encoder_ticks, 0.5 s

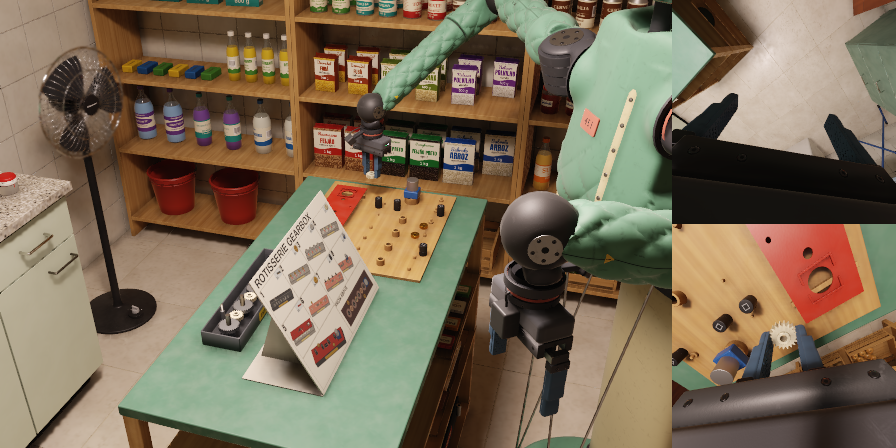R joints 72 107 -107 113 -99 57 -24, 368 -751 101, 0 0 -100, 53 -85 0, 30. L joints 115 76 -105 101 98 -98 25, 692 580 488, 0 0 -100, 0 100 0, 110. Torso joints 891. Base. Camera 1139 1198 1135, -27 -82 -50, -94 33 -3
2866,3265,835,3333,916,2693,1778,30,3361,2910,851,3201,3161,934,2336,110,891,0,0,2048

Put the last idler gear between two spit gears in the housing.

2870,3156,893,3350,898,2759,1853,0,3363,2911,852,3203,3162,931,2337,110,888,0,0,2047
